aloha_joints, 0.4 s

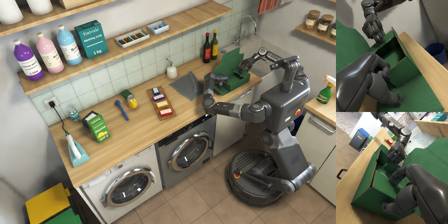R joints 62 51 -45 85 117 -71 -63, 519 -207 76, 14 36 -92, 10 92 38, 52, tips 16 12 124, 23 79 125, 6 79 125, -10 40 63, -22 39 57. L joints 77 27 -72 74 118 -60 -57, 527 -4 35, -2 -32 -95, 1 95 -32, 20, tips 15 -6 125, 21 -42 63, 5 -40 64, -9 -37 60, -22 -38 55. Torso joints 264. Base. Camera -590 1220 1401, 61 -35 -72, -56 -82 -8
[1.346, 0.471, -1.259, 1.297, 2.059, -1.045, -0.997, 0.21, 0.015, -0.006, 0.125, 0.021, -0.042, 0.063, 0.005, -0.040, 0.064, -0.009, -0.037, 0.060, -0.022, -0.038, 0.055, 1.084, 0.894, -0.789, 1.479, 2.044, -1.244, -1.103, 0.54, 0.016, 0.012, 0.124, 0.023, 0.079, 0.125, 0.006, 0.079, 0.125, -0.010, 0.040, 0.063, -0.022, 0.039, 0.057, 0.264, 0.000, 0.000, 0.000]

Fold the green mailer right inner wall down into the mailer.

[1.338, 0.465, -1.263, 1.280, 2.063, -1.054, -1.001, 0.20, 0.015, -0.007, 0.124, 0.021, -0.042, 0.063, 0.005, -0.039, 0.064, -0.010, -0.037, 0.060, -0.022, -0.038, 0.055, 1.144, 0.845, -0.835, 1.433, 1.992, -1.330, -1.120, 0.50, 0.015, 0.015, 0.124, 0.024, 0.079, 0.125, 0.006, 0.079, 0.124, -0.010, 0.041, 0.060, -0.021, 0.041, 0.054, 0.264, 0.000, 0.000, 0.000]
